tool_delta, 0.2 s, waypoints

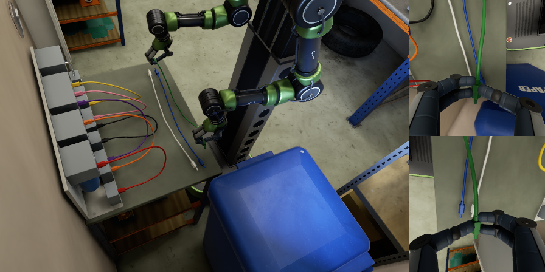R -101 990 1013, -28 95 -12, -75 -30 -59, 5, tips 0 -12 125, 12 10 130, -12 10 131. L 129 990 593, -28 95 -14, 93 30 20, 4, tips 0 10 126, 12 -10 130, -12 -12 131. Base. Camera 1084, 12 84 53, 99 -14 0

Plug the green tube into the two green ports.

R501527474488504478496t500519486i500482487m500480486 L507469472514503521496t500486491i500513492m500516490 B500500500
